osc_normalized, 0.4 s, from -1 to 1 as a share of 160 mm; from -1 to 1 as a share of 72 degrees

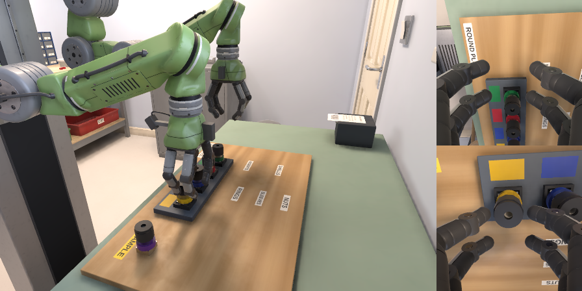R 503 -75 81, 0 0 -100, 3 100 0, 38, tips 18 -27 146, 18 27 147, -18 26 146, -18 -26 146. L 483 216 142, 0 0 -100, 100 -7 0, 41, tips 19 28 146, 18 -29 147, -18 -28 147, -18 28 147. Base. Camera 729 -501 374, -33 85 -40, 94 35 -2

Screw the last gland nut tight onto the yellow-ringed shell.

[-0.039, 0.080, 0.084, -0.001, 0.002, 0.653, 0.40, 0.000, 0.000, 0.000, 0.000, 0.000, 0.000, 0.000, 0.000, 0.000, 0.000, 0.000, 0.000, 0.000, 0.000, 0.000, 0.000, 0.000, 0.000, 0.35, 0.000, 0.000, 0.000, 0.000, 0.000, 0.000, 0.000, 0.000, 0.000, 0.000, 0.000, 0.000, 0.000, 0.000, 0.000]
